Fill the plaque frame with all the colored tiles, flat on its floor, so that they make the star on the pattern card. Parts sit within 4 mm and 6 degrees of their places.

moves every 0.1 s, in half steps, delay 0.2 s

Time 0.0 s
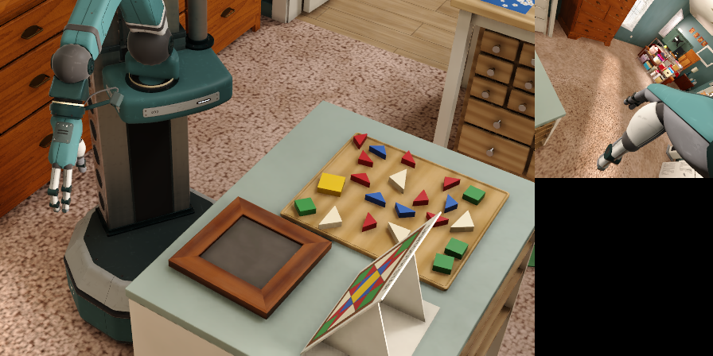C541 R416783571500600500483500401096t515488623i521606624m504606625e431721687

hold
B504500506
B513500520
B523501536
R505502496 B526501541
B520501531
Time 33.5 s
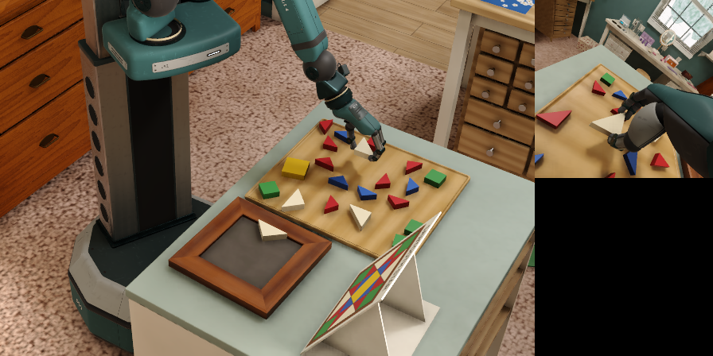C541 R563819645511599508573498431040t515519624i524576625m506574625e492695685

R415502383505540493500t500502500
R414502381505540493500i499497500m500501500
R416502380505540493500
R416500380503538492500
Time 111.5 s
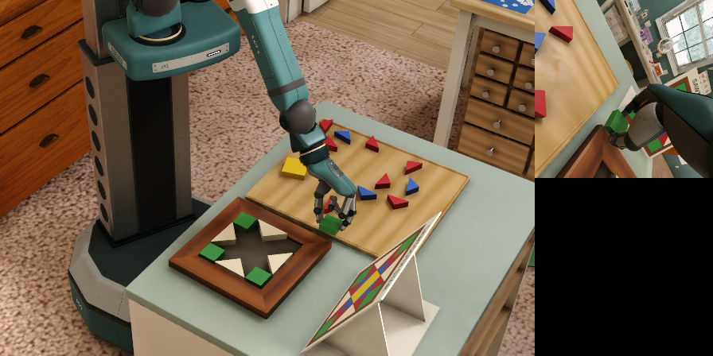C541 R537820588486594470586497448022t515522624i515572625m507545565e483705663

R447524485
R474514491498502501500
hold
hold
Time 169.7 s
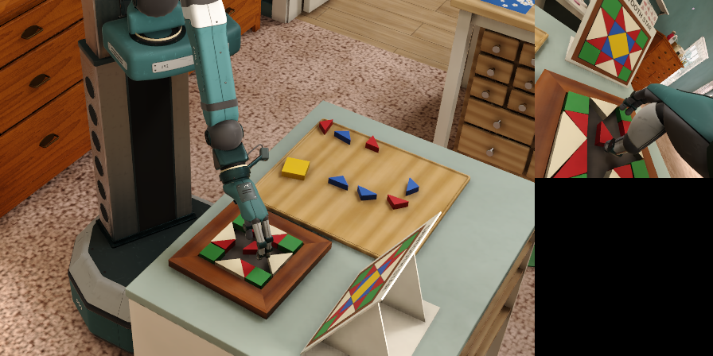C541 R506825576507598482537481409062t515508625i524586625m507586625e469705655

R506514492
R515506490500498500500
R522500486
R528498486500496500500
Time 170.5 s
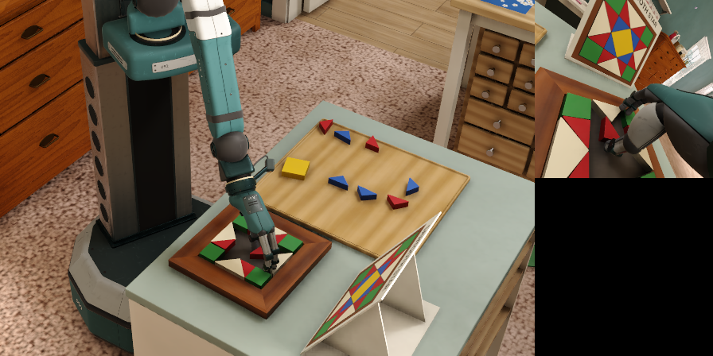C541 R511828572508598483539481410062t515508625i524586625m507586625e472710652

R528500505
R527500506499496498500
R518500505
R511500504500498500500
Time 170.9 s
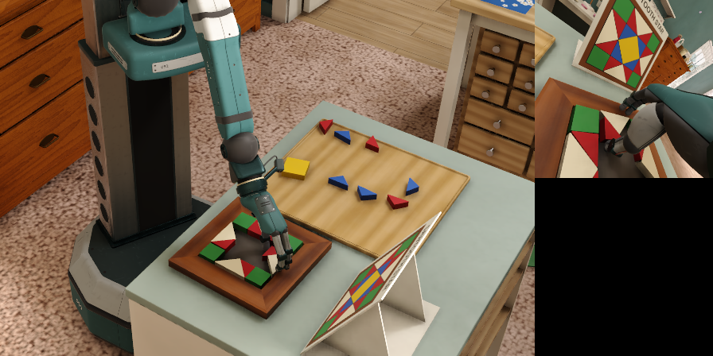C541 R518828573508598483543481412062t515508625i524586625m507586625e475711653

R505500503
hold
hold
hold
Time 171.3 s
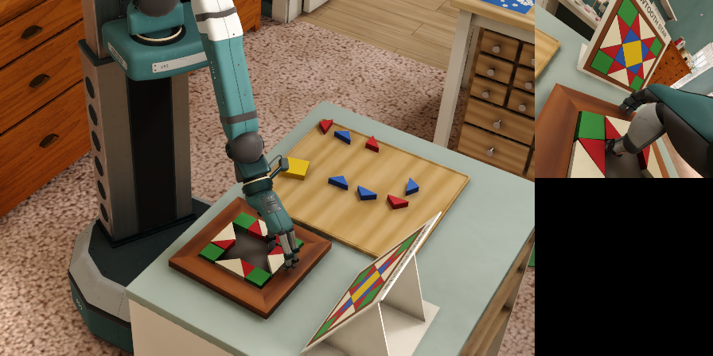C541 R519828573509598483544481412062t515508625i524586625m507586625e475711653

R498486501
R500470506498498501500t500505500i500494500m500494500
R517456517497490505500t500501500i500499500m500499500
R541454531494480511500t500505500i499498500m500498500
R572470549489466518500t500504500i500495500m500495500
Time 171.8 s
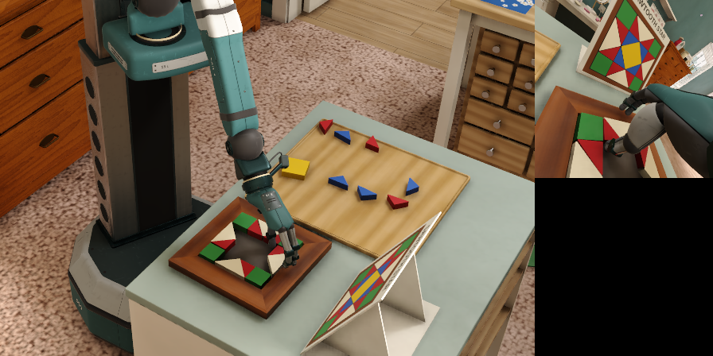C541 R520823575508598482546481413056t515511625i524582626m507582625e475708656

R594488564486456523500i500495500m500495500
R606500575484450524500t500503500i500495500m500495500
R608502578483448523500t500504500i500496500m500496500
R610502579480448523500t500504500
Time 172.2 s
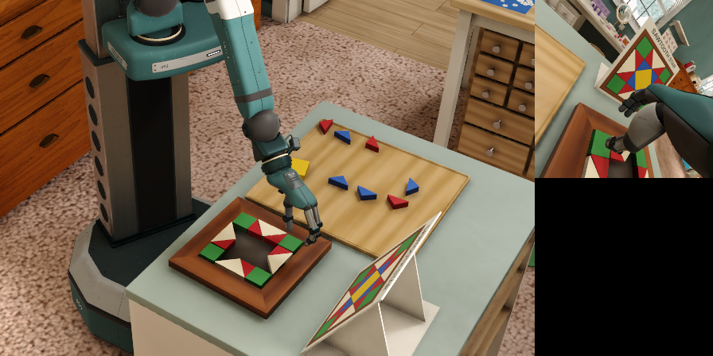C541 R537819586500597474571482432049t515514625i524578626m507578625e482705662

R610502579479448521500
R608502581480450520500
R607500579479450518500
R607500579478450517500
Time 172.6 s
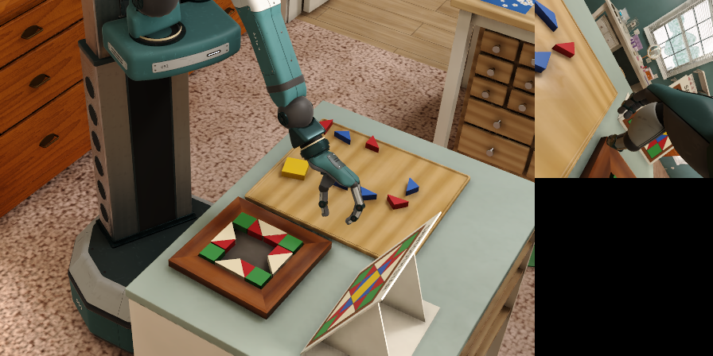C541 R558819602497591459593488465042t515518625i524575626m507575625e491706669

R604504579478452517500
R596516573482460513500
R584524562488470508500
R559528546494482502500
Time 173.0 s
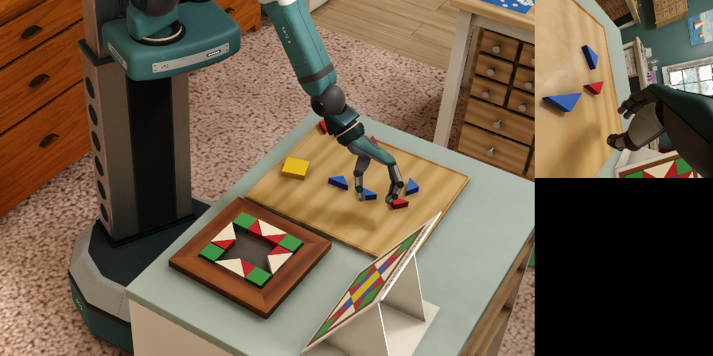C541 R579820616502584445600497499042t515518625i524575626m507575625e501710676

R536524529
R518514514502498499500
R507506508
hold
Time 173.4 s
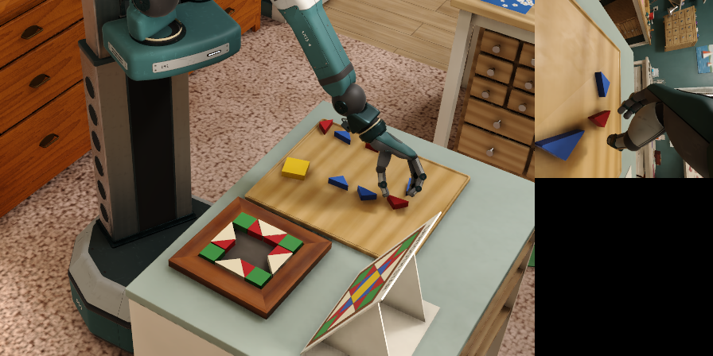C541 R587825622505583444600498507042t515518625i524575626m507575625e506715678

hold
R500512500
R500528500
R501536502
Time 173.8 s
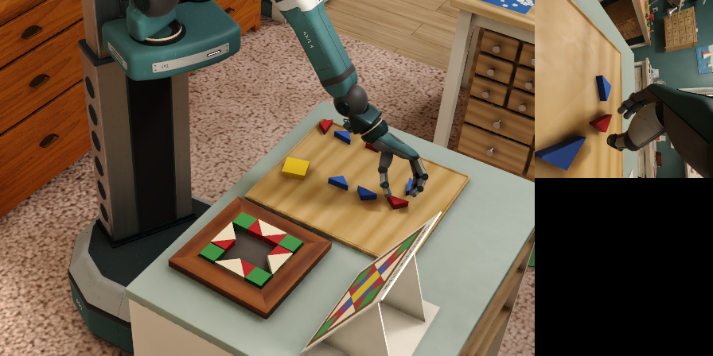C541 R588825623506583444600498507042t515518625i524575626m507575625e506715678

R500532500t500504500i500496500m500496500
R498518501t500504499i500497499m500498499
R498508501i500497500m500497500
Rt500503499i500498500
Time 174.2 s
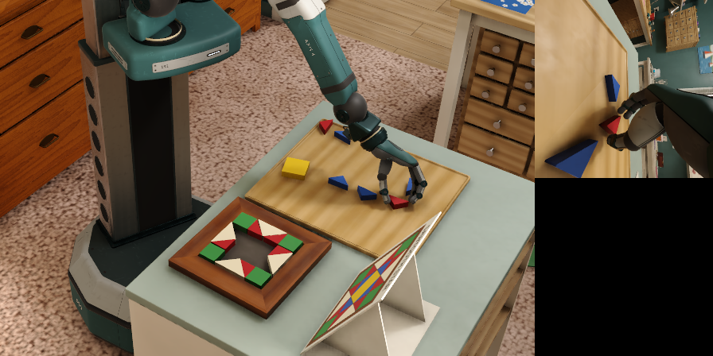C541 R588832623505583444600498507039t515520625i524573626m507574625e508719677

Rt500505499i500497500m500497500
Rt500505499i500497499
R499500498t500505499i500496499m500497499
R499500493507506499500t500502500i500497500
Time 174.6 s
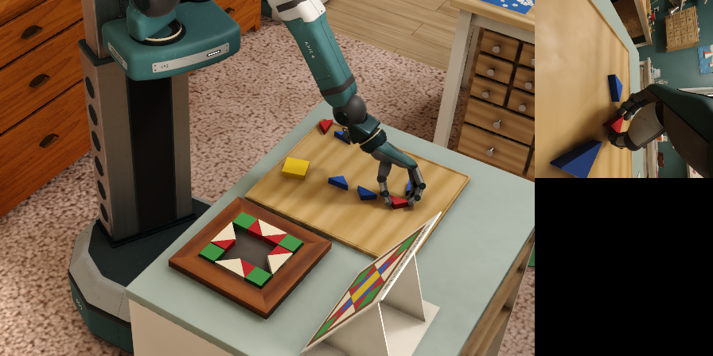C541 R588832623506583444600498507031t516525623i524571625m507571625e508719677

R501500486516514500500t500500501i500499500m500499500
R502498485528524499500
R501498486536532498500t500502500i500499500
R499498487536536495500
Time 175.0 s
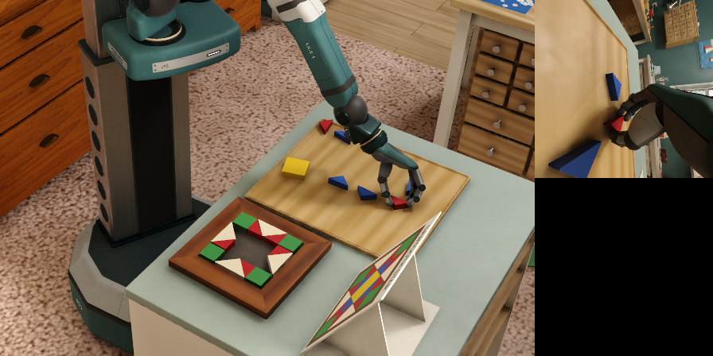C541 R588832622501588453600497497029t515525624i524570625m507569625e508720676

R498498486534538494500t500501499
R497498484533540492500
R495498486530540489500
R496498490525536489500t500500501
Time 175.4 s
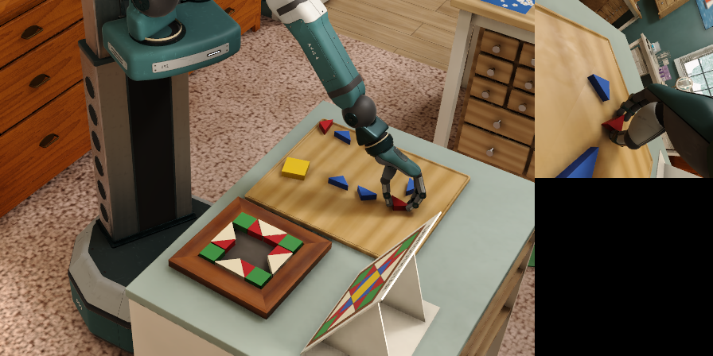C541 R587832620495596474596498473029t515526624i524569625m507569625e507722674

R496498493520530490500t500501500
R498500494512518495500t500502500i499498500m500499500
hold
hold
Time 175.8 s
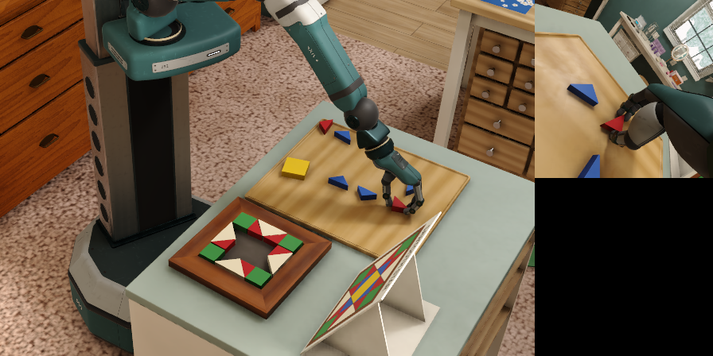C541 R587832619498600492587498451029t515525624i524569625m507569625e507722672

Rt500502500m500499500
Rt500503500i500498500
hold
Rm500498500
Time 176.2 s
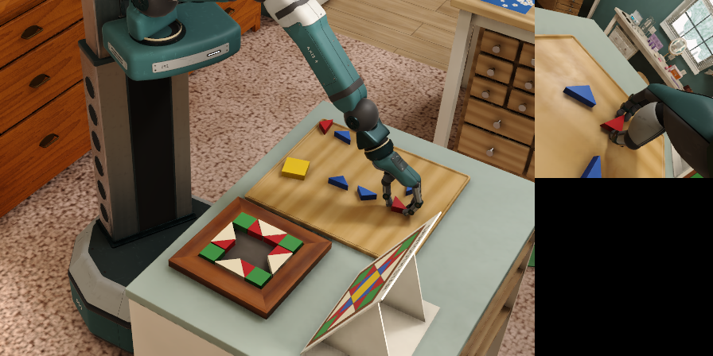C541 R587832619498600493587498450028t515526624i523568625m507569625e507722672

Rt500504499i500497499
R500496500
R500484500
R497468500m500498500
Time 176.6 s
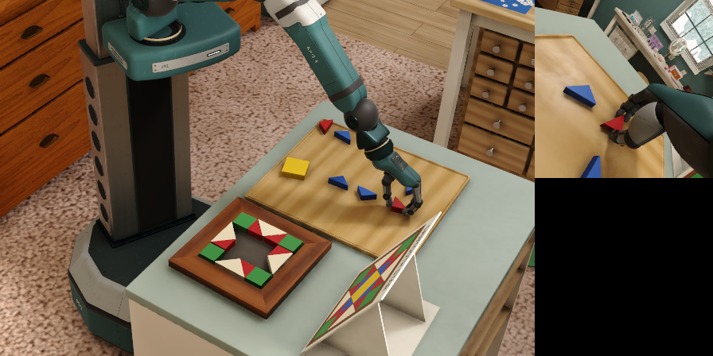C541 R587832619498600492587498450026t515527624i524568625m507567625e507722672

R490446495
R477434489498502501500
R444448472497506500500
R412476457496508501500
